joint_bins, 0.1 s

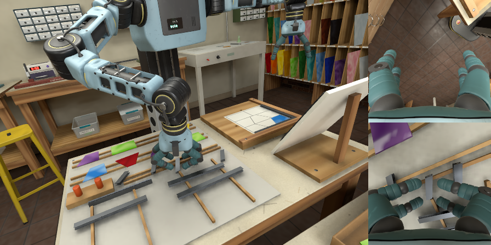R joints 47 57 -69 87 77 -82 -24, 425 -318 862, -20 6 -98, 60 79 -8, 22, tips 19 -19 109, 19 19 109, -19 19 109, -19 -19 109. L joints 90 81 -95 120 -92 86 -111, 396 336 1040, 0 0 -100, -86 -51 0, 112, tips 19 66 131, 19 -66 131, -19 -66 131, -19 66 131. Torso joints 797. Base. Camera 818 -554 1211, -74 52 -43, 62 77 -13

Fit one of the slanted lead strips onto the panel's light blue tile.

128 128 128 128 128 128 128 50 128 128 128 128 128 128 128 128 128 128 128 128 128 128 128 128 128 128 128 255 128 128 128 128 128 128 128 128 128 128 128 128 128 128 128 128
